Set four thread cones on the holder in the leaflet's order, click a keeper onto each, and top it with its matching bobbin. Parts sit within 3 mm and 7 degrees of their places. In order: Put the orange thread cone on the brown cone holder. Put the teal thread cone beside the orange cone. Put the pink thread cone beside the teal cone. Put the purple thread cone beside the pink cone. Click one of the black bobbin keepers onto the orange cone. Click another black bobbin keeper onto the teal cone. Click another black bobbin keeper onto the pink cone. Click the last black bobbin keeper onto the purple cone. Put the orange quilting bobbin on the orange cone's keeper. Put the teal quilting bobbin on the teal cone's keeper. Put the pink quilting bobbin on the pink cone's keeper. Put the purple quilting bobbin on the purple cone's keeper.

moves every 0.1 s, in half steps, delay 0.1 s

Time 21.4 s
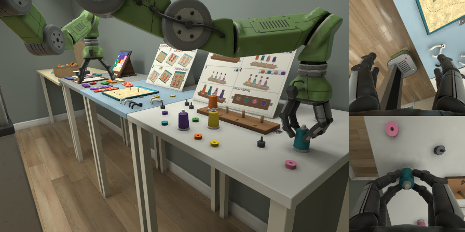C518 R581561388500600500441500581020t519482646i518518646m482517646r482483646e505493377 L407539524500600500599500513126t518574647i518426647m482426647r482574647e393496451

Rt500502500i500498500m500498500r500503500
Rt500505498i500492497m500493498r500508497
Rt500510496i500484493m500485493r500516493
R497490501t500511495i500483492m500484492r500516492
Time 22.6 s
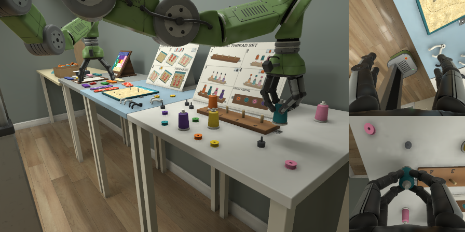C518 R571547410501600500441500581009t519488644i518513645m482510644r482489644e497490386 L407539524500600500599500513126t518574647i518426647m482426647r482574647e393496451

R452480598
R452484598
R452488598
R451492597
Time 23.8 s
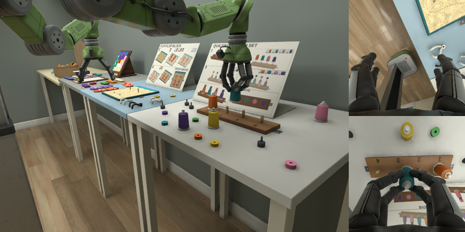C518 R553543449500600500441500581009t519488644i518513645m482510644r482489644e493486401 L407539524500600500599500513126t518574647i518426647m482426647r482574647e393496451

R499498502
R493498514
R485498529
R477506540
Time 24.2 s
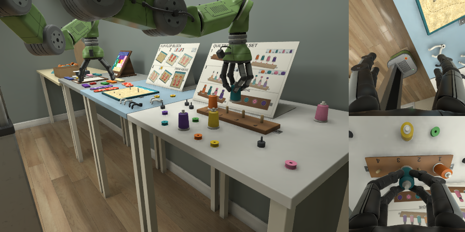C518 R552543451500600499441500581009t519488644i518513645m482510644r482489644e493485402 L407539525500600500599500513126t518574647i518426647m482426647r482574647e393496451

R476514546
R481526535
R492530516
R496522502
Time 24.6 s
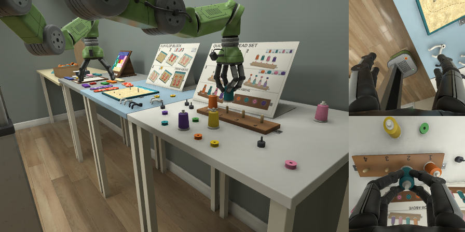C518 R548547460500600499441501581009t519488644i518513645m482510644r482489644e492485406 L407539525500600500599500513126t518574647i518426647m482426647r482574647e393496451

R498506499503498499500
hold
hold
hold
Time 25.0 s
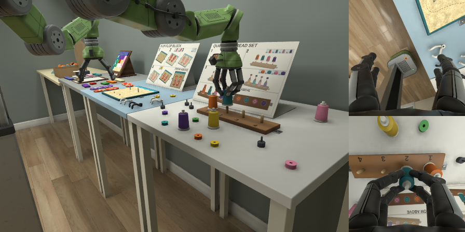C518 R548549460500600500441500580009t519488644i518513645m482510644r482489644e492486406 L407539524500600500599500513126t518574647i518426647m482426647r482574647e393496451

hold
R499500497
R501500496
hold
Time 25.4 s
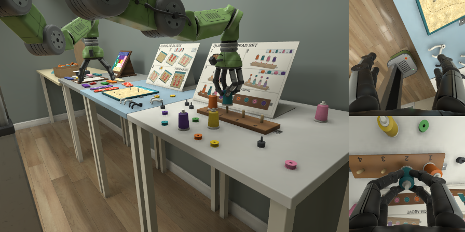C518 R548549460500600500441500580009t519488644i518513645m482510644r482489644e492486406 L407539525500600500599500513126t518574647i518426647m482426647r482574647e393496451

hold
hold
R497502501
R497508501
R497514501499500502500
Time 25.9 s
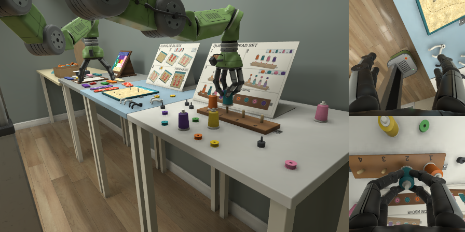C518 R548550460500600500441500581009t519488644i518513645m482510644r482489644e492486406 L407539524500600500599500513126t518574647i518426647m482426647r482574647e393496451

R497520498
R499524497
R499526497
R499520497
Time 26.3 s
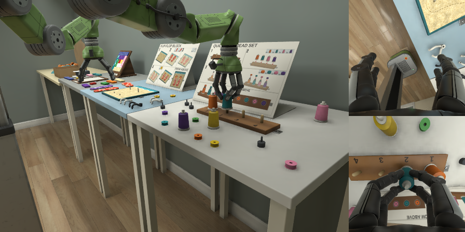C518 R548555460499600500441500580009t519488644i518513645m482510644r482489644e493487407 L407539525500600500599500513126t518574647i518426647m482426647r482574647e393496451

R498514496
hold
R498502496
hold
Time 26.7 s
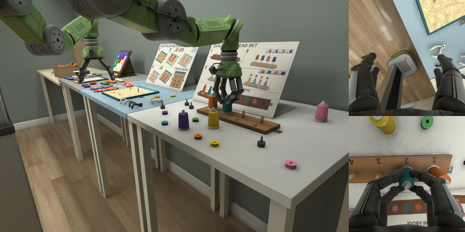C518 R548557460499600500441500581009t519488644i518513645m482510644r482489644e493488406 L407539525500600500599500513126t518574647i518426647m482426647r482574647e393496451

hold
R499498497t499507497 L499498504
R499496497t499503499i500492497m500494498r500507497 L502498511
Rt499495501i500503500m500506501r500496500 L504498519
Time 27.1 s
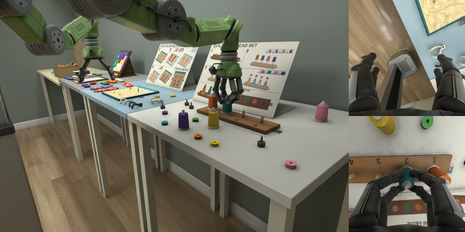C518 R548557460499600500441500581010t519487645i518513645m482510644r482489644e493488407 L407539526500600500599500513126t518574647i518426647m482426647r482574647e393495452

Rt499489502i500510502m500513502r500488502 L505498525
Rt499489502i500512502m500515502r500486502 L503498531
R498494499i500511502m500513502 L505500532
R499478497i500505501m500505501r500495501 L505500532
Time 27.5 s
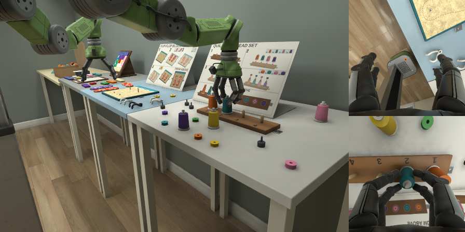C518 R548557460499600500441500581032t518476647i518523647m482524646r482477646e493488406 L408539532500600500599500513126t518574647i518426647m482426647r482574647e395495459

R505460489500502500500t501500500i500501500r500499500 L504498529
R522452464500506500500t500501500m500499500 L504496522
R540454438500510500500 L503498514
R555466416500514500500 L501498506
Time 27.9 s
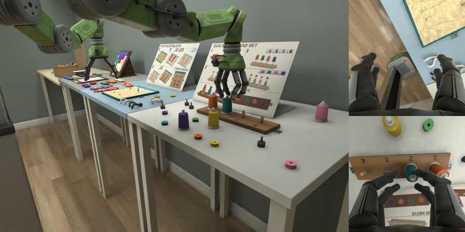C518 R552548454500600500444500583033t518476647i518525647m482525647r482476646e494486403 L409540538500600500599500513126t518574647i518426647m482426647r482574647e396495464

R562478405500514500500
R566488400498514499500
R566492400498514499500
R565496401498514499500
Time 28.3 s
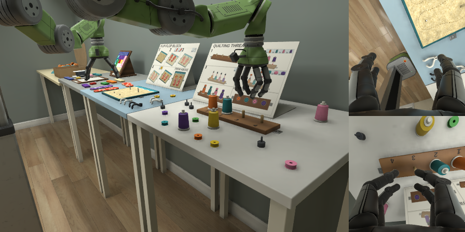C518 R566545434500600500453500588032t518476647i518525647m482525647r482476646e499485395 L409539538500600500599500513126t518574647i518426647m482426647r482574647e396495464

R564498403500514500500e537500467 Le502498501
R566500402500514500500
R566502402499512497500
R564502403499510497500
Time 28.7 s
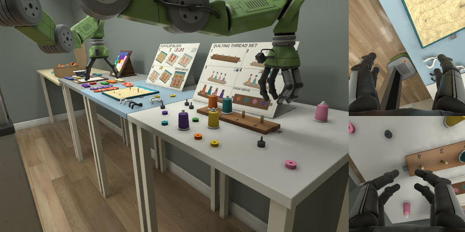C518 R580545413500600500462500592032t518476647i518525647m482525647r482476646e507484388 L409539538500600500599500513126t518574647i518426647m482426647r482574647e396495464

R560504408498508499500 L498498499
R548502426498506499500
R533502448
R515500474
